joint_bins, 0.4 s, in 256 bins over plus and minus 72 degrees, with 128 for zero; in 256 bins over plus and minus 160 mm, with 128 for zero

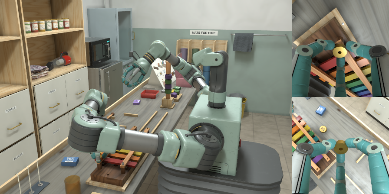R joints 109 65 -68 109 -99 90 -80, 491 -251 299, 52 53 -67, 38 -85 -37, 20, tips 0 -18 146, 17 9 146, -15 9 146. L joints 109 35 -97 109 -109 108 34, 456 143 93, 0 0 -100, 100 -7 0, 26, tips 0 21 146, 19 -10 146, -18 -10 146. Torso joints 253. Base. Camera -51 1041 665, 31 -90 -30, -95 -32 -1

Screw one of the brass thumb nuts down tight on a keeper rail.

128 128 128 128 128 128 128 9 128 128 128 127 127 127 127 128 127 122 128 136 128 121 137 207 51 128 129 128 129 127 128 128 128 128 128 128 128 128
